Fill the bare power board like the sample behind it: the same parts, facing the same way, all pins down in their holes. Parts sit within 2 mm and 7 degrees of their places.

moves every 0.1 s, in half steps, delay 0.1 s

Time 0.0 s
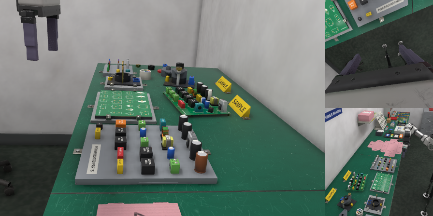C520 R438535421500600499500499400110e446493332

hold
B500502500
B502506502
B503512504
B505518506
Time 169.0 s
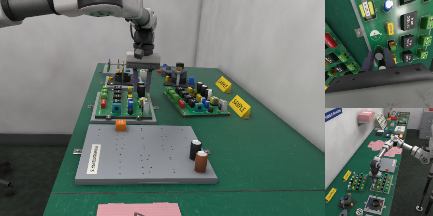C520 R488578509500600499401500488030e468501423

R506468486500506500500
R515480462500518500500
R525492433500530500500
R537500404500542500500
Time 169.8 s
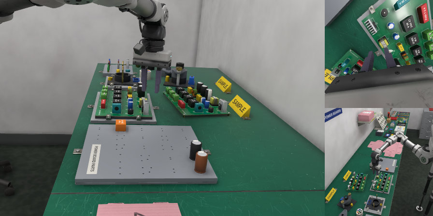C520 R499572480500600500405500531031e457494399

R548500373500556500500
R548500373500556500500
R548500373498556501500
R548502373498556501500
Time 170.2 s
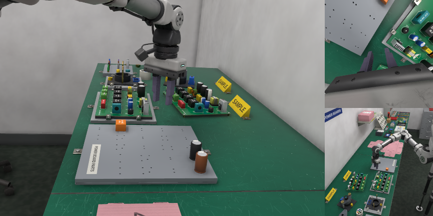C520 R507572458500600500421500562033e450493389

R548500373500556500500
R548500373500556500500
R546502376500556500500
R544506383498552501500
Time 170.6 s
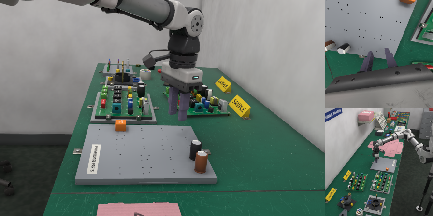C520 R517571432500600500452500587033e444494381

R539510393498548501500
R529514421499536498500
R520516450499522498500
R509510476
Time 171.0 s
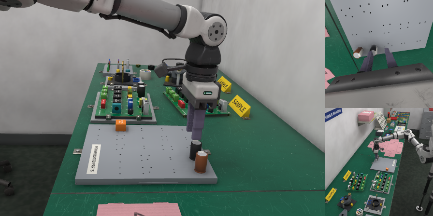C520 R525573410500600500483500599033e442497378

hold
R500500500500500500500
hold
R501504502
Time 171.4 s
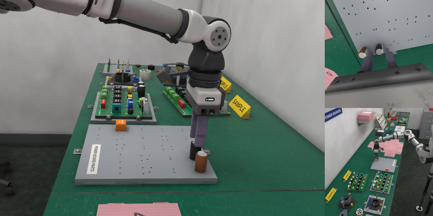C520 R526574407500600500487500599033e442498378

R499516503
R499528503500502500500
R499528503
R500520500
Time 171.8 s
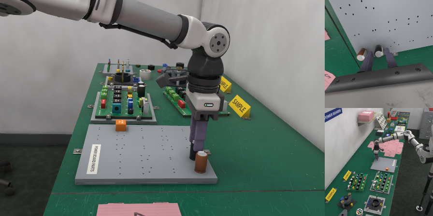C520 R526578408500600500488500599033e442499378

hold
hold
R500500500
R500500500500500500466
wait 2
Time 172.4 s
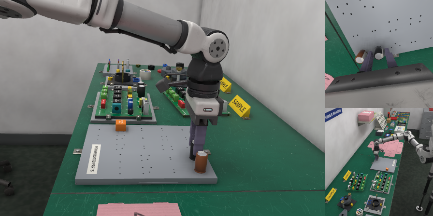C520 R526580408500600500488500599033e443500378

hold
hold
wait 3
R499484504500494500500
R496466514500486500500
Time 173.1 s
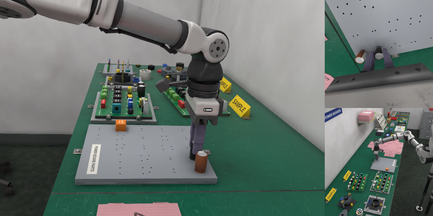C520 R526580408500600500488500599023e443500378

R486440536500466500500
R477426558500444500500
R468436584500418500500
R461458601500400500500
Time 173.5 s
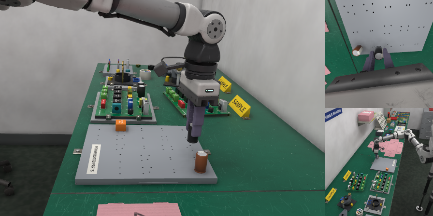C520 R523570414500600500466500594023e441495378

R458482610500390500500
R456494611501390502500
R456500611501390502500
R456502611503390501500
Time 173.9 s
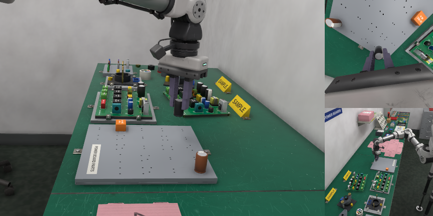C520 R515564435500600499412500547023e443493381

R455500609502390499500
R455500609500390500500
R456500611500390500500
R456500611501390502500
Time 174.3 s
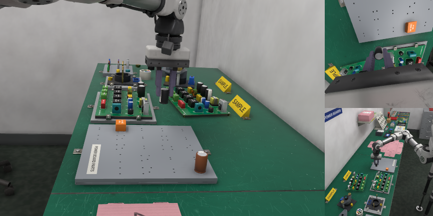C520 R506564458500600499404500471023e450496387

R456500611500390500500
R455502609500390500500
R458506606500394500500
R460512599500400500500
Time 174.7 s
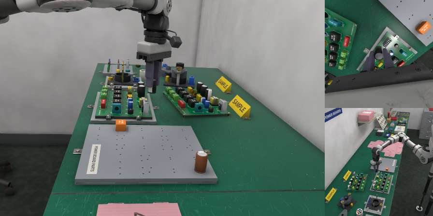C520 R497564480500600499452499412023e458499399

R469530579502420499500
R478548555502444499500
R488548527500472500500
R495536510500490500500
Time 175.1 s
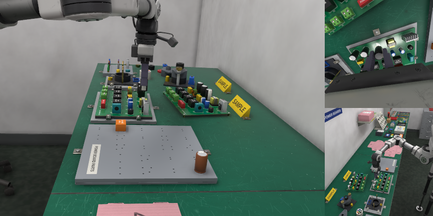C520 R490572498500600499510499401023e466506411

R499518503
hold
R500500500500500500500
hold
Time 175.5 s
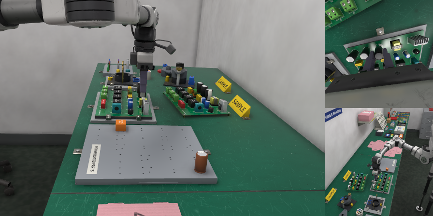C520 R490575498501600499512499401023e466507412

hold
R499504498
R499510498
R500514500
R500514500
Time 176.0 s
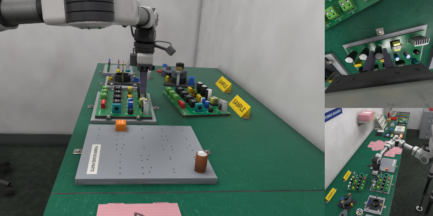C520 R490576498500600499512499401023e466507411

R500512500
R500510500
R500506500
hold
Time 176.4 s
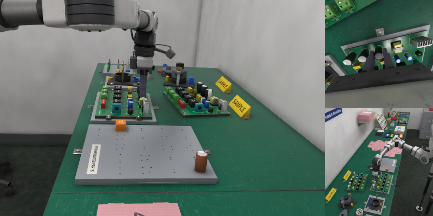C520 R490579498500600499512499401023e466508411

hold
R500500500500500500510
R500500500500500500507
hold
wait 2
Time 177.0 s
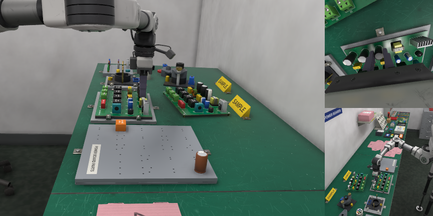C520 R490579498501600499512499401031e466509411

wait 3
R500486500
R500464500
R492430496
R483400493500500500540
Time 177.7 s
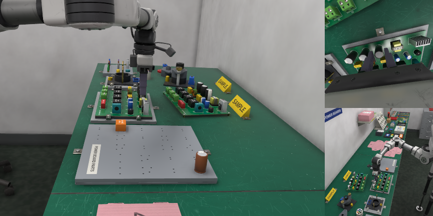C520 R490576498501600499512499401030e466507411

R464378486500500500540
R446376482498500501540
R432402478498500501540
R427434475501500502540
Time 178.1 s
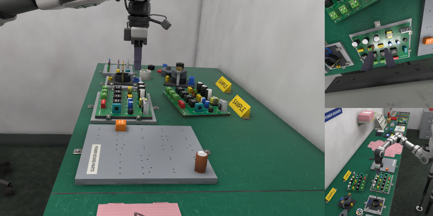C520 R481550495501600499512499401041e460493406

R424466474501500502540
R425488476501500502540
R428500477500500500539
R434504479e480488477
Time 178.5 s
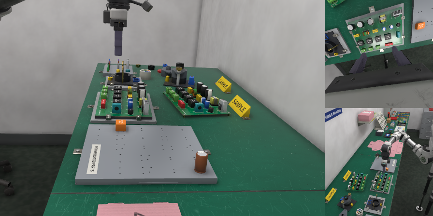C520 R468544491501600499512499401080e456490401

R451508484
R470508491
R486506496
hold
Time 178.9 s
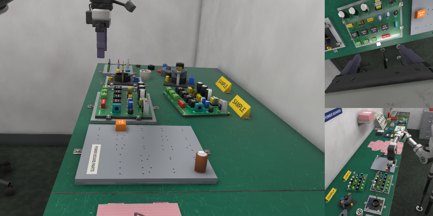C520 R457545488501600499512499401109e453488397

hold
hold
hold
hold
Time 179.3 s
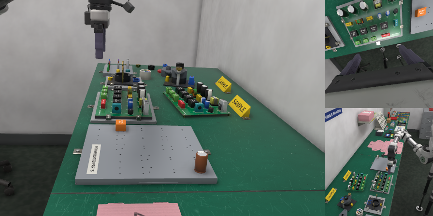C520 R457546487501600499512499401109e453488397

hold
hold
hold
hold
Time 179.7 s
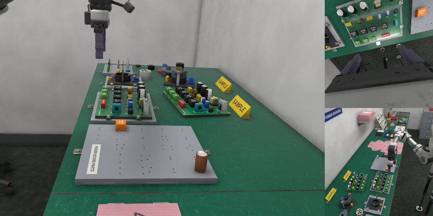C520 R457546487501600499512499401109e453488397

done
